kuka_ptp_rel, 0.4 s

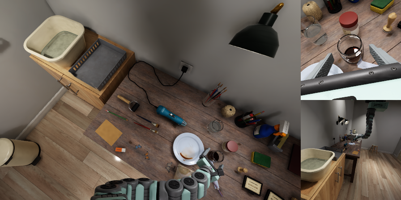R joints 60 -6 -2 28 27 -19 136, 449 -290 829, 67 -31 -67, -42 -91 0, 98. Torso joints 506. Base. Camera 268 29 1729, 31 18 -93, 51 -86 0

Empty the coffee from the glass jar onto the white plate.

PTP_REL {A1 -1.20, A2 1.44, A3 -0.59, A4 -2.24, A5 -0.49, A6 1.58, A7 -1.30}
